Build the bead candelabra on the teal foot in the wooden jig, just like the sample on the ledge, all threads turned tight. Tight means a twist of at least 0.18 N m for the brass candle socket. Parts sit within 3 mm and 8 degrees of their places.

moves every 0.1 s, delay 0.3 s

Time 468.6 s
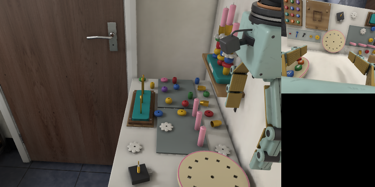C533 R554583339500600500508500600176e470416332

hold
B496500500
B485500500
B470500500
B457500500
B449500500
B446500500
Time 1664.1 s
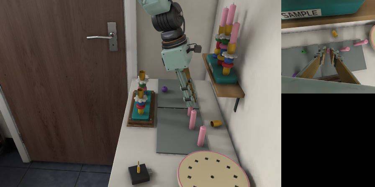C533 R550628436532594489466500406022e453464401

hold
hold
R499483500
R499468500500500500506
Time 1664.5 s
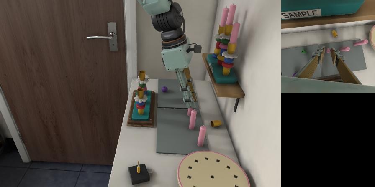C533 R550628436532594489466500406030e453464401

R499467500
R500481500500500501500
R500493500
hold
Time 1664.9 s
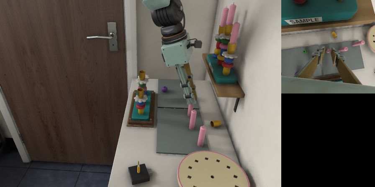C533 R549618436533594489466501406030e449457399

hold
hold
hold
hold
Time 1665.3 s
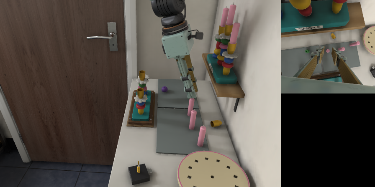C533 R549616436532594489466500406036e449456399

R501515500
R501530500
R501533500
R500522499
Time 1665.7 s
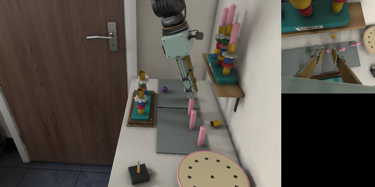C533 R549617436532594489466500406036e450458399

R500510500
hold
hold
R500499499500500500478
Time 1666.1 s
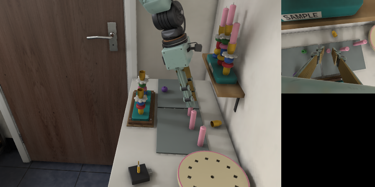C533 R550628436532594488466500406036e453464401

hold
R500500500
hold
hold
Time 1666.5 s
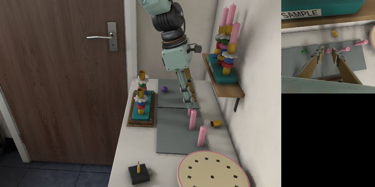C533 R550628436532594488466500406031e453464401

hold
hold
R500500500500500500493
R500500500500500500504
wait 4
R500491500
R500484500
R499490500
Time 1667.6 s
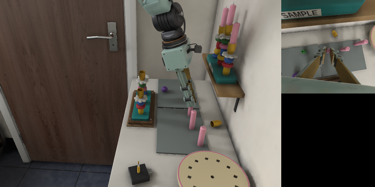C533 R550628436532594488466500406018e453464401

R500504500
R500512500
R500510501
R500506501
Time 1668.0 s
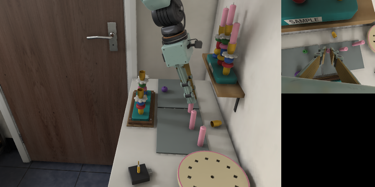C533 R549624436532594489466500406018e452462401

hold
hold
hold
R500501500500500500511
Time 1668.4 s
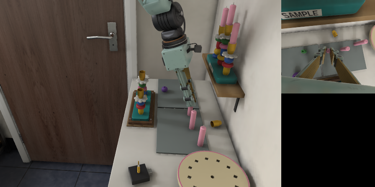C533 R549628436532594488466500406018e453464401

hold
R500500500
hold
hold
